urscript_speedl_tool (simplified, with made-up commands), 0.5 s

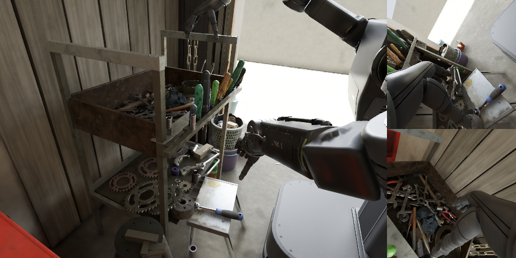R 31 76 792, 0 100 1, -98 -1 21, 81, tips 13 -11 103, 18 87 105, 3 89 105, -11 90 103, -24 88 86. L 162 392 506, -23 96 12, -30 5 -95, 81, tips 13 11 103, 18 -89 104, 3 -89 105, -11 -90 102, -23 -88 86. Camera 921, 2 48 88, 100 -4 0

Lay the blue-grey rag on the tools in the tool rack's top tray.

right: speedl(in_tool([0.003, -0.025, -0.010, 0.00, 0.00, 0.00]), a=5)
right: rq_move(0)
right: set_thumb([0.000, 0.000, 0.000])
right: set_index([0.000, 0.000, 0.000])
right: set_middle([0.000, 0.000, 0.000])
right: set_ring([0.000, 0.000, 0.000])
right: set_little([0.000, 0.000, 0.000])
left: speedl(in_tool([0.000, 0.000, 0.000, 0.00, 0.00, 0.00]), a=5)
left: rq_move(0)
left: set_thumb([0.000, 0.000, 0.000])
left: set_index([0.000, 0.000, 0.000])
left: set_middle([0.000, 0.000, 0.000])
left: set_ring([0.000, 0.000, 0.000])
left: set_little([0.000, 0.000, 0.000])
